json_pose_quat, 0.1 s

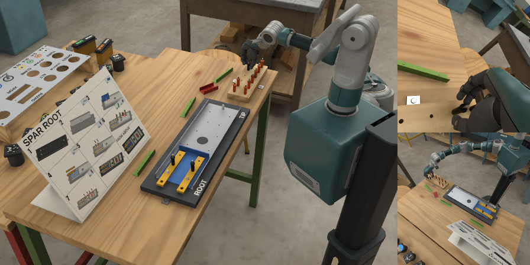R 740 -318 61, 4 0 -100, 100 -7 4, 24, tips 15 27 124, 24 67 125, 6 66 125, -10 40 66, -21 39 60. Base. Camera -437 768 1013, 63 -44 -64, -58 -82 0
{"arm": {"position": [0.740, -0.318, 0.061], "rotation": [0.015, 0.731, 0.682, 0.017], "gripper": 0.024, "thumb": [0.015, 0.027, 0.124], "index": [0.024, 0.067, 0.125], "middle": [0.006, 0.066, 0.125], "ring": [-0.010, 0.040, 0.066], "little": [-0.021, 0.039, 0.060]}, "base": [0.000, 0.000, 0.000]}

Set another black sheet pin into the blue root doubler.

{"arm": {"position": [0.739, -0.318, 0.058], "thumb": [0.015, 0.028, 0.124], "ring": [-0.010, 0.041, 0.066], "little": [-0.021, 0.039, 0.059]}}
